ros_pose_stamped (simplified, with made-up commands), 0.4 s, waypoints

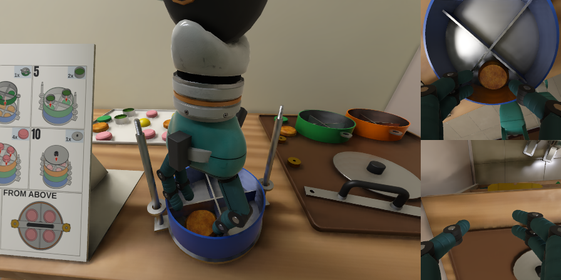R 457 -364 103, -1 0 -100, -33 95 0, 57, tips 0 -38 145, 12 37 146, -12 36 146. L 325 113 60, 0 8 -100, -24 -97 -8, 48, tips 0 33 145, 12 -32 147, -12 -32 147. Base. Head 24 30. Camera 191 37 259, 79 35 -50, 41 -91 0
right_pose: {position: {x: 0.4565, y: -0.3636, z: 0.1028}, orientation: {x: 0.165, y: -0.986, z: 0.001, w: 0.004}}
right_gripper: {position: 0.0571}
right_thumb: {thumb_x: 0.0000, thumb_y: -0.0377, thumb_z: 0.1452}
right_index: {index_x: 0.0115, index_y: 0.0367, index_z: 0.1461}
right_middle: {middle_x: -0.0115, middle_y: 0.0363, middle_z: 0.1462}
left_pose: {position: {x: 0.3249, y: 0.1130, z: 0.0596}, orientation: {x: -0.992, y: 0.120, z: 0.006, w: 0.040}}
left_gripper: {position: 0.0482}
left_thumb: {thumb_x: 0.0000, thumb_y: 0.0333, thumb_z: 0.1453}
left_index: {index_x: 0.0115, index_y: -0.0320, index_z: 0.1466}
left_middle: {middle_x: -0.0115, middle_y: -0.0320, middle_z: 0.1466}
base: {forward: 0.0000, left: 0.0000, turn_left: 0.000}
head: {pan: 0.422, tilt: 0.525}

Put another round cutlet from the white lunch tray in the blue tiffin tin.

right_pose: {position: {x: 0.4566, y: -0.3636, z: 0.1032}, orientation: {x: 0.165, y: -0.986, z: 0.001, w: 0.004}}
right_gripper: {position: 0.0577}
right_thumb: {thumb_x: 0.0000, thumb_y: -0.0381, thumb_z: 0.1452}
right_index: {index_x: 0.0115, index_y: 0.0370, index_z: 0.1461}
right_middle: {middle_x: -0.0115, middle_y: 0.0366, middle_z: 0.1462}
left_pose: {position: {x: 0.3456, y: 0.1281, z: 0.1104}, orientation: {x: -0.987, y: 0.156, z: 0.004, w: 0.031}}
left_gripper: {position: 0.0561}
left_thumb: {thumb_x: 0.0000, thumb_y: 0.0373, thumb_z: 0.1453}
left_index: {index_x: 0.0115, index_y: -0.0360, index_z: 0.1466}
left_middle: {middle_x: -0.0115, middle_y: -0.0360, middle_z: 0.1466}
base: {forward: -0.0001, left: 0.0001, turn_left: 0.000}
head: {pan: 0.420, tilt: 0.523}
